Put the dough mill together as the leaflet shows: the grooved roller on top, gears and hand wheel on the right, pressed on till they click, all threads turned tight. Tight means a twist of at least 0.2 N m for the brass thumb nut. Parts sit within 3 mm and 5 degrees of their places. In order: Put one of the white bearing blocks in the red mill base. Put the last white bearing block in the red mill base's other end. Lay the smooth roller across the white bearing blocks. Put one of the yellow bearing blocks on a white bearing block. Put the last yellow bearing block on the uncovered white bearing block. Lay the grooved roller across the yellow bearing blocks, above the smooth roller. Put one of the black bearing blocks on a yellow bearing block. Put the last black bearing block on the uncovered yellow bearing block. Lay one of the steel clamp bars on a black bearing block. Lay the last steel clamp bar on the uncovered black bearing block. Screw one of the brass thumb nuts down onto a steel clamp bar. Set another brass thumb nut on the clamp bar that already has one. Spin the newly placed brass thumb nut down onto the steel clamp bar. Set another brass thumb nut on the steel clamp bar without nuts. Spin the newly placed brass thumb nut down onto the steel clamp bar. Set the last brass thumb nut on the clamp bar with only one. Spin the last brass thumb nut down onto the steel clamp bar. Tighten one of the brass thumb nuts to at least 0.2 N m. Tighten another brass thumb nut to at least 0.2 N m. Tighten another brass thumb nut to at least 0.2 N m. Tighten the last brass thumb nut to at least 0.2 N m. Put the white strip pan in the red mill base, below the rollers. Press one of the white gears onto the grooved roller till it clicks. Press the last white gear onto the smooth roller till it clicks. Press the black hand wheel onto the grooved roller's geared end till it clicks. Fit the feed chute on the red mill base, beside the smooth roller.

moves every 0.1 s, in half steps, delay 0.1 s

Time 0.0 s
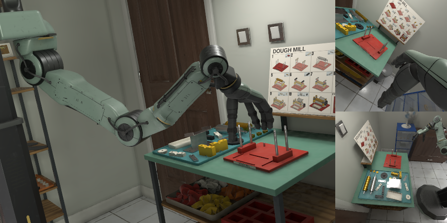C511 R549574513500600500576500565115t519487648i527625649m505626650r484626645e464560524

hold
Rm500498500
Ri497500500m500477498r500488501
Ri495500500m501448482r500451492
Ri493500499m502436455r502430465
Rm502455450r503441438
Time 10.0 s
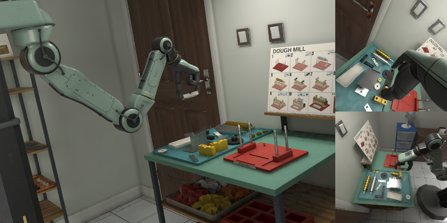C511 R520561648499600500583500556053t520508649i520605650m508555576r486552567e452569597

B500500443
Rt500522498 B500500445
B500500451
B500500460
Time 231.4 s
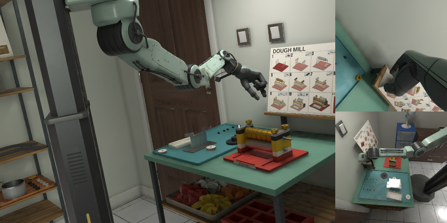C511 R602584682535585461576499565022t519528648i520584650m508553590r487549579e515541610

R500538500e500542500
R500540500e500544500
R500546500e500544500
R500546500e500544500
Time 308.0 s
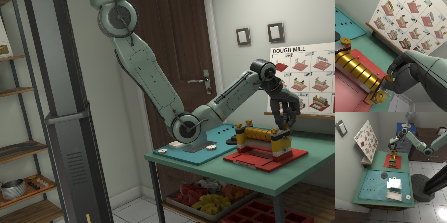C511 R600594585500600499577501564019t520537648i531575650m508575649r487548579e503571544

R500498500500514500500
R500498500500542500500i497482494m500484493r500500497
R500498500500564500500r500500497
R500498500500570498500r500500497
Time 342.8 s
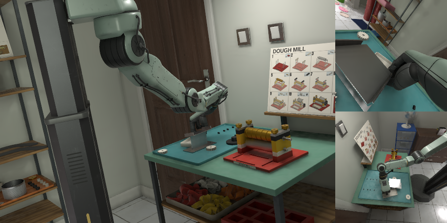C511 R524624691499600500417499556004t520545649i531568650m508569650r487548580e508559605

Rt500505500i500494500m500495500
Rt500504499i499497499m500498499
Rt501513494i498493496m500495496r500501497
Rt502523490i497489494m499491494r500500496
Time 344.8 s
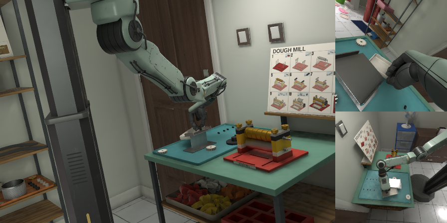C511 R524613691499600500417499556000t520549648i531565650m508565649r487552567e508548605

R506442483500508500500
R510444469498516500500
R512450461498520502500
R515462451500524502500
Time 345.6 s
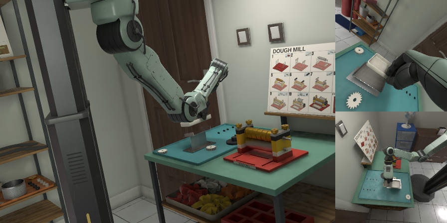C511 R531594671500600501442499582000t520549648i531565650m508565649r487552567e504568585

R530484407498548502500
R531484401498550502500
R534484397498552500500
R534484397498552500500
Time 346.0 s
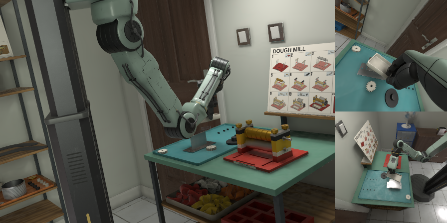C511 R538590650500600501477499597000t520549648i531565650m508565649r487552567e499578569

R531484399498552500500
R533484399496552500500
R534482397496554500500
R534482397496554500500
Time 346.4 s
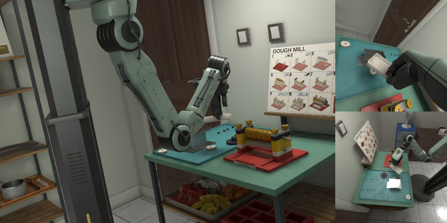C511 R545586628500600501516499599000t520549648i531565650m508565649r487552567e493584556

R534484397498552500500
R536484397498552500500
R536486397496554502500
R534492397496554502500
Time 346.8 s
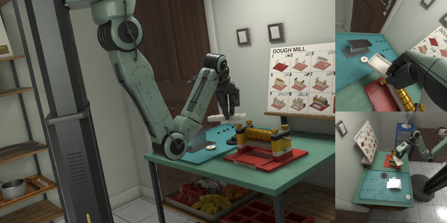C511 R552582605500600500554500584000t520549648i531565650m508565649r487552567e488586548

R533510401496550500500
R532534407496548500500
R525562424498540500500
R518588446498526500500
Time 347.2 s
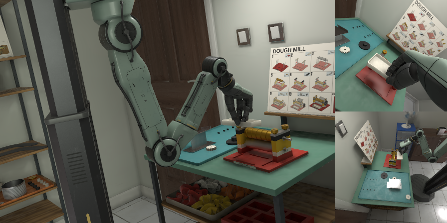C511 R558586587499600500578501563000t520549648i531565650m508565649r487552567e482588542

R510602469496514500500
R506604487496508498500
R502590496
R500570498
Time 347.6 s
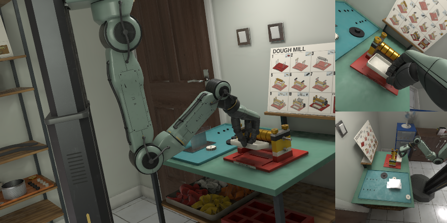C511 R560609581499600499584502555000t520549648i531565650m508565649r487552567e466589535

R498542500
R498518500
R500504500
hold
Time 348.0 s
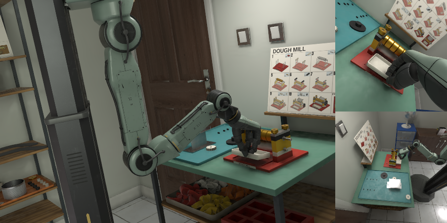C511 R560615581499600498584501555000t520549648i531565650m508565649r487552567e463589534

hold
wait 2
R504510504506496497500
R505520507509494495500
R504522504506496497500
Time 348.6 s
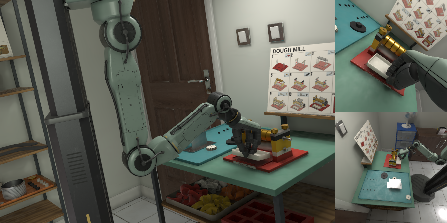C511 R561617582501600502582498557000t520549648i531565650m508565649r487552567e461589534

R502516502
R504510502t502522491i497486494
R508504505500500498500
R504504502505500494500
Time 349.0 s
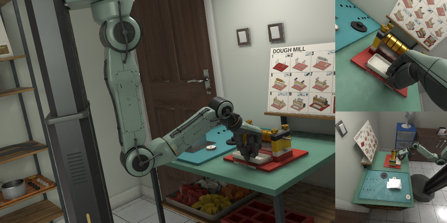C511 R562620583502600503582496557000t520549648i532565650m508565649r487552567e461589533

R498508498507500491500
R496510496507500489500
R496508498507500489500t502517494i497490496m499493497
R498506500505500492500t500506498i499497499m500497499
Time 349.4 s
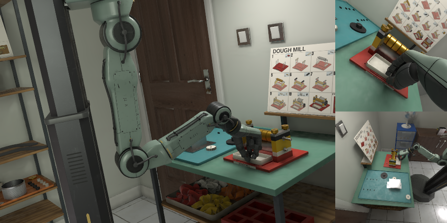C511 R561621583510599508581487557000t520548648i532565650m508565649r487552567e455589532

Rt500499500i500501500m500500499
Rm500501500
Ri500501500
Rt500500499i500501500m500501500
Rt500498500i500503500m500503500
Rt500495500i500505500m500505500r500498504
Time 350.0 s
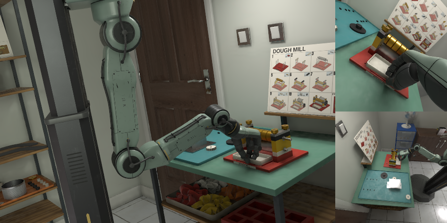C511 R562622583511599509581486557002t520546648i532567650m508567649r487552567e454589531

Rt500494500r500498506
Rt500496500i499503500r500499506
Rr500499507
Rt500500501r500499506
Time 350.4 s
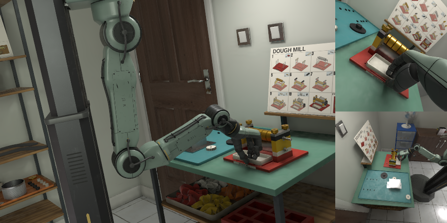C511 R562622583511599509581486557012t520540648i531572650m508571649r487550573e454589531

Rr500498505
hold
hold
R500476500
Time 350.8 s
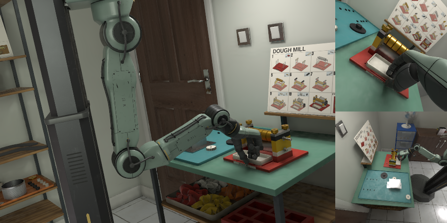C511 R562622583511599509581486557012t520540649i531572650m508571649r487548579e454589531

R500448500
R500424500
R500414500
R500424498
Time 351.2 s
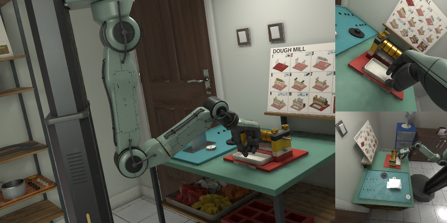C511 R561609583511599509581485557012t520540649i531572650m508571649r487548579e458589533

R500444498
R500470500
hold
hold
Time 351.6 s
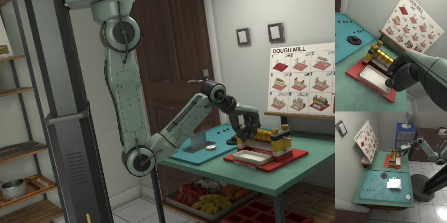C511 R561599583511599509581486557012t520540649i531572650m508571649r487548579e462589534

hold
Rt500498500i500503501
Rt499487502i499516503m499494495
Rt499469503i498534503m498480471
Rt500458500i491543499m499482454
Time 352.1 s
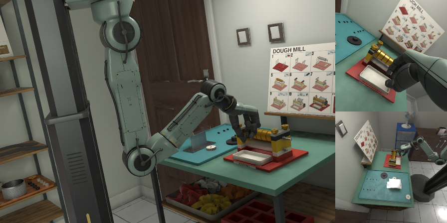C511 R561599583511599509581486557023t519533650i530583652m508567646r487548579e462589534

Rt501460496i492535495m500491452
Ri493519495m501499473
Ri496507497
Rm501501496
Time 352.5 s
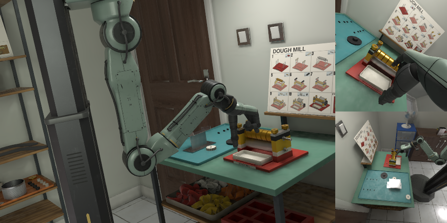C511 R561599583511599509581486557080t520489648i521624649m507552593r487548579e462589534

Ri499501500
Rm500501498
R496492504498498500500t500508501i500489502
R486478515496492498500t500512501i500488502
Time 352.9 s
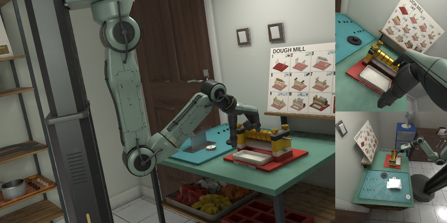C511 R561599583511599509581486557083t520487647i520625648m508553590r487548579e462589534

R468476533494484497500t500513501i500490501
R446490552491472495500t500511500i500493500
R430506569487464492500t500511500i500492500
R423514574487460491500t500511500i500490500
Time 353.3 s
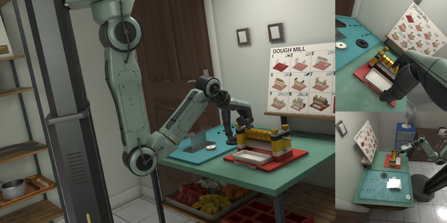C511 R553596591514599504570487570059t520503649i520610650m508553590r487548579e461589533

R421514574489458489500t500511500i500490500
R421514574491458489500t500511500i500489500
R421514574491460489500t500509500i500489500
R421516574491460487500t500504500i500495500m500500499
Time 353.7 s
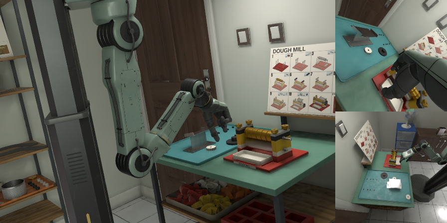C511 R536599607522598500545490589039t520517649i520597650m508553590r487548579e459589529

R421518574493458487500t500498500i500499500
R421516574495458487500t499500500i500498500
R421514574496458485500t500502500i500496500
R422516572498458486500t501513499i501486498m500500498r500501498
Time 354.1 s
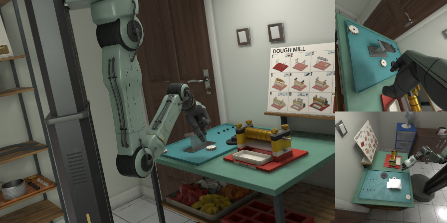C511 R519602623533594502514492599035t519518649i520592650m508553589r487548579e461589527

R422516572500458486500t500502500i499500500m500500501r500500501
R422518572500460484500m500500501r500500501
R422516572502460484500
R422516572502458486500i500502500
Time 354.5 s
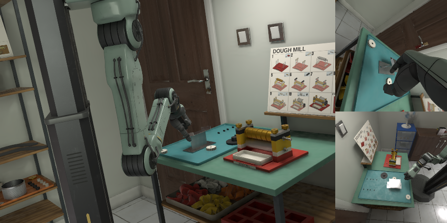C511 R502605640543589512483495598030t519522649i520590650m508553589r487548580e464589529

R422516572504458486500
R424516572506458485500
R426518568506458485500
R428520566508460487500
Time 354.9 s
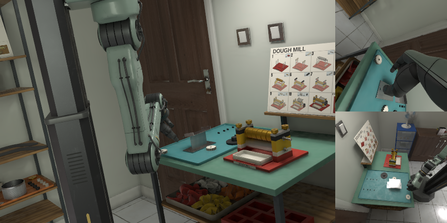C511 R485609656548583528453498588032t519521649i520591650m508553589r487548580e466589536

R442526554507468491500
R464532534505478494500
R482530518504488498500
R495516508
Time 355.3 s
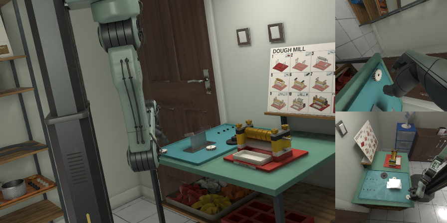C511 R474615666547579540436499577032t519521649i520591650m508553589r487548580e466589539

hold
hold
hold
hold
